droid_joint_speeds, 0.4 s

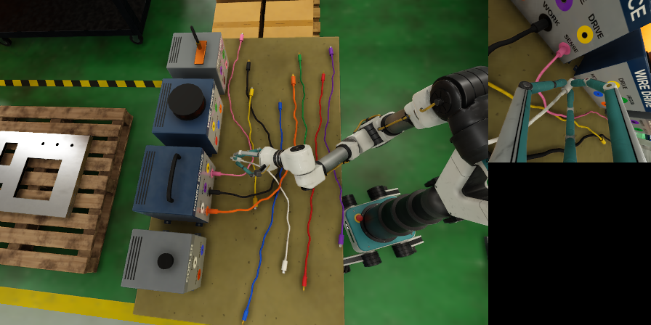R joints 3 16 -14 117 -24 -79 109, 584 -366 84, 67 -43 -60, -22 -89 40, 13, tips 0 -13 199, 9 5 197, -12 9 199. Torso joints 409. Base. Camera 541 16 1089, 2 -34 -94, -96 27 -12

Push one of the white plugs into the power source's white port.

[0.31, -0.16, -0.29, -0.15, -0.01, -0.12, -0.06, 1.00, 0.000, -0.002, 0.001, 0.002, 0.004, 0.003, -0.003, 0.001, 0.001, -0.001, 0.000, 0.000, 0.000]
